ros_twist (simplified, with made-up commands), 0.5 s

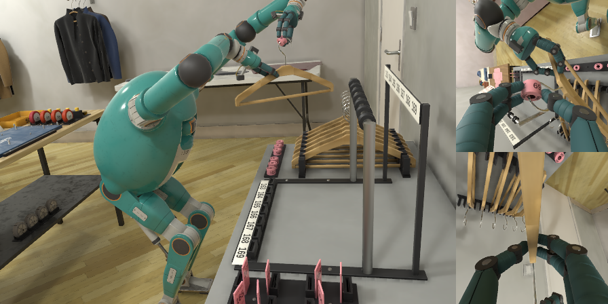R 500 37 307, 63 53 -57, -63 78 3, 6, tips 0 -11 144, 12 12 146, -12 12 146. L 537 75 428, -20 -75 -63, 6 64 -77, 25, tips 0 21 145, 12 -20 146, -12 -21 147. Base. Camera 752 -1447 547, -28 90 -33, 96 26 -10

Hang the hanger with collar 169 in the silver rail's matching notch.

right_twist: {linear: {x: 0.000, y: 0.000, z: 0.000}, angular: {x: 0.00, y: 0.00, z: 0.00}}
right_gripper: {position: 0.000}
right_thumb: {thumb_x: 0.000, thumb_y: 0.000, thumb_z: 0.000}
right_index: {index_x: 0.000, index_y: 0.000, index_z: 0.000}
right_middle: {middle_x: 0.000, middle_y: 0.000, middle_z: 0.000}
left_twist: {linear: {x: -0.016, y: -0.011, z: -0.008}, angular: {x: 0.37, y: -0.64, z: -0.05}}
left_gripper: {position: 0.009}
left_thumb: {thumb_x: 0.000, thumb_y: 0.000, thumb_z: 0.000}
left_index: {index_x: 0.000, index_y: 0.000, index_z: 0.000}
left_middle: {middle_x: 0.000, middle_y: 0.000, middle_z: 0.000}
cmd_vel: {linear: {x: 0.000, y: 0.000}, angular: {z: 0.000}}
